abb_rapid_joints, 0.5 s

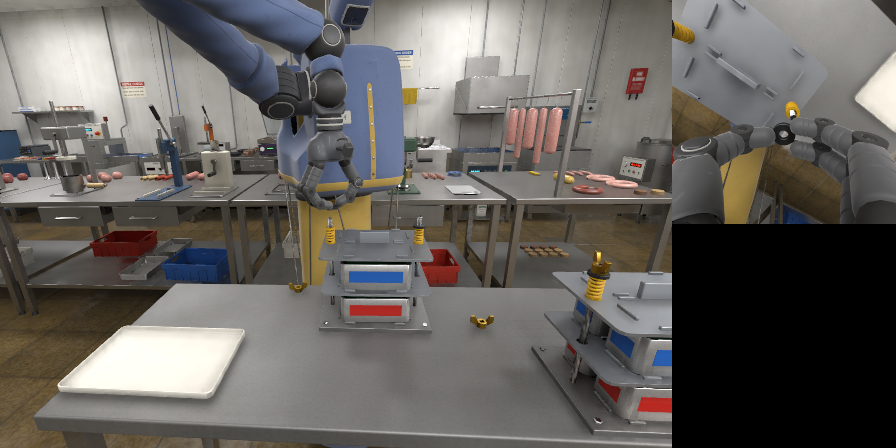R joints 126 40 -121 143 -65 11 -93, 482 -180 270, -1 0 -100, 20 -98 0, 17, tips 0 -22 159, 15 16 160, -15 18 160. Torso joints 794. Base. Camera 1241 -381 485, -92 25 -31, 27 96 -2
MoveAbsJ [125.8,39.6,-121.0,143.2,-64.8,11.4,-92.9], vmax, fine, tool0;
g_MoveTo 16.8;
Set_thumb [0.0,-22.0,159.0];
Set_index [15.2,16.2,160.0];
Set_middle [-15.2,18.4,159.9];
Set_torso [794.4];
Set_base [0.0,0.0,0.0];

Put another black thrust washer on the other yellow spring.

MoveAbsJ [125.2,40.6,-122.0,143.2,-65.5,10.2,-94.4], vmax, fine, tool0;
g_MoveTo 2.3;
Set_thumb [0.0,-19.0,157.0];
Set_index [15.2,14.2,159.0];
Set_middle [-15.2,14.9,158.4];
